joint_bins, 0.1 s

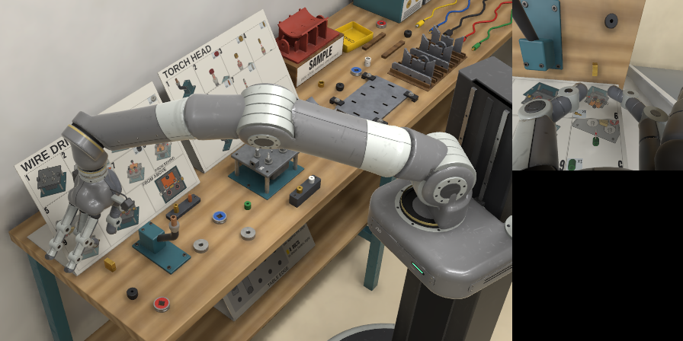R joints 22 59 -30 62 9 77 -94, 641 -417 984, 4 2 -100, 93 36 5, 30, tips 0 -27 176, 30 123 158, 0 26 178, -30 123 158. Torso joints 837. Base. Camera 954 731 2221, -39 -62 -68, -85 53 0

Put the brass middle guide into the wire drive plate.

128 128 128 129 129 126 128 49 128 128 128 128 128 128 128 128 128 128 128 128 128 128 128 128
